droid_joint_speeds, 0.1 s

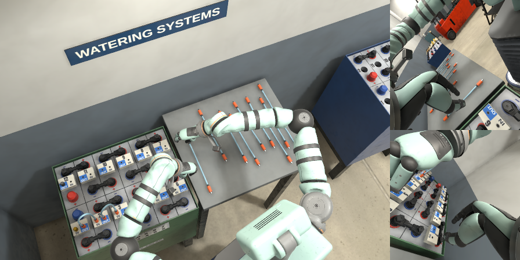R joints 94 60 -75 99 95 -45 21, 585 -68 1050, 25 11 -96, 55 80 24, 14, tips 13 21 104, 12 58 105, 6 36 62. L joints 89 43 -61 93 133 -83 -17, 470 -3 1022, 6 2 -100, 27 96 3, 5, tips 13 -27 105, 13 -52 105, 6 -37 62. Torso joints 230. Base. Camera 95 301 2394, 33 -29 -90, -63 -78 2

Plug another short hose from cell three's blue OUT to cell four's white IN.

[-0.27, 0.05, -0.15, -0.06, -0.11, 0.25, -0.98, 0.83, 0.000, 0.000, 0.000, 0.000, 0.000, 0.000, 0.000, 0.000, 0.000, -0.01, -0.57, -0.25, -0.62, 0.31, -0.18, 0.09, 0.94, 0.000, 0.000, 0.000, 0.000, 0.000, 0.000, 0.000, 0.000, 0.000, -0.010, 0.000, 0.000, 0.00]
